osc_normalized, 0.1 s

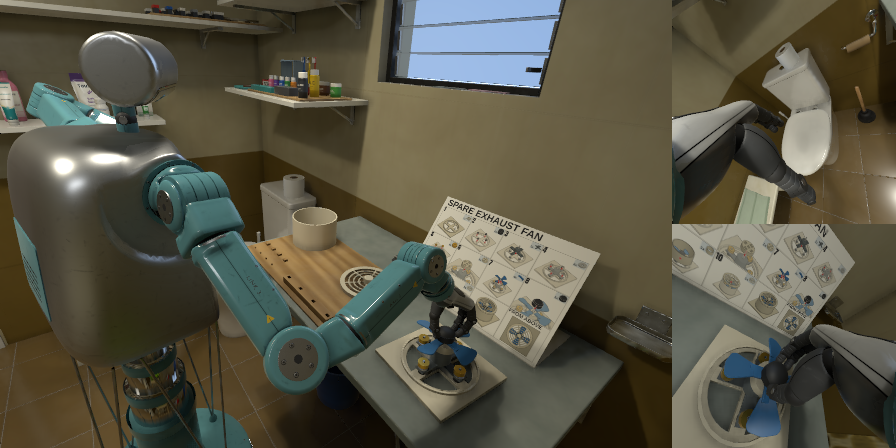R 417 -580 108, -2 1 -100, 83 -56 -2, 33, tips 14 23 124, 24 71 125, 7 71 124. L 365 447 157, 0 0 -100, -91 -42 0, 96, tips 15 12 123, 21 -106 124, 4 -106 125. Base. Camera -194 -767 627, 69 59 -42, 66 -75 4

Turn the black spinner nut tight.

[0.000, 0.000, 0.000, -0.002, -0.006, -0.272, 0.59, -0.009, -0.029, 0.003, 0.002, 0.012, 0.000, 0.000, 0.009, 0.000, 0.000, 0.000, 0.000, 0.000, 0.000, 0.000, -1.00, 0.000, 0.000, 0.000, 0.000, 0.000, 0.000, 0.000, 0.000, 0.000, 0.000, 0.000, 0.000]
